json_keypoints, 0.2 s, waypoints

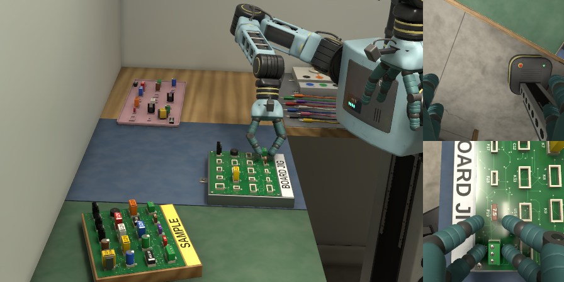R 367 -80 57, 18 37 -91, 90 -43 0, 18, tips 19 -17 131, 19 17 131, -19 17 131, -19 -17 131. L 403 403 355, 0 0 -100, 0 -100 0, 112, tips 19 66 131, 19 -66 131, -19 -66 131, -19 66 131. Base. Camera 1200 1217 755, -42 -81 -40, -90 44 5
{"right": {"points": [345.3, -124.8, 166.1, 350.0, -71.8, 56.9, 384.0, -88.1, 57.0], "thumb": [18.6, -17.3, 131.4], "index": [18.6, 16.7, 131.2], "middle": [-18.6, 16.9, 131.1], "ring": [-18.6, -16.6, 131.5]}, "left": {"points": [403.0, 402.9, 474.5, 402.9, 336.9, 354.6, 402.9, 468.6, 354.4], "thumb": [18.6, 66.1, 131.1], "index": [18.6, -66.1, 131.0], "middle": [-18.6, -66.1, 131.0], "ring": [-18.6, 66.1, 131.0]}, "base": [0.0, 0.0, 0.000]}

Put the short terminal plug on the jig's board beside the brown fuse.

{"right": {"points": [345.0, -124.7, 166.5, 347.8, -70.7, 57.4, 385.6, -88.9, 57.5], "thumb": [18.6, -18.5, 131.5], "index": [18.6, 18.8, 131.2], "middle": [-18.6, 19.2, 131.0], "ring": [-18.6, -19.0, 131.4]}, "left": {"points": [402.6, 402.8, 474.8, 402.4, 336.9, 354.8, 402.4, 468.6, 354.8]}, "base": [-0.1, 0.0, 0.000]}
